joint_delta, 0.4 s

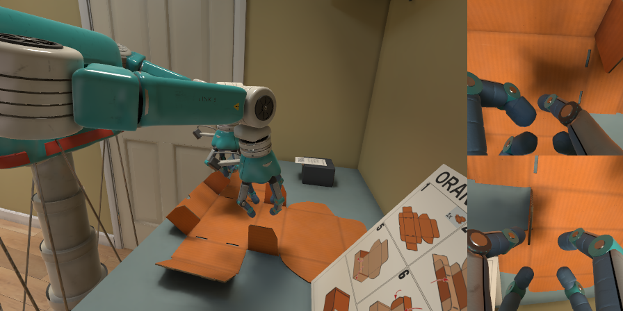R joints 76 24 -69 59 78 -71 3, 594 -73 122, 16 18 -97, 67 70 24, 46, tips 0 -33 123, 25 0 123, 0 26 124, -26 0 123. L joints 66 26 -59 83 69 -96 16, 479 88 118, -2 0 -100, -67 75 1, 6, tips 0 0 123, 19 0 91, 0 -19 91, -19 0 91. Torso joints 494. Base. Camera 605 -529 373, -16 94 -30, 98 18 2

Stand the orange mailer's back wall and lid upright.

R500500500500500500500486t500507499i493500498m500492498r508500498 L499501500501500500500603t500565503i551500533m500449533r449500533 B500500500
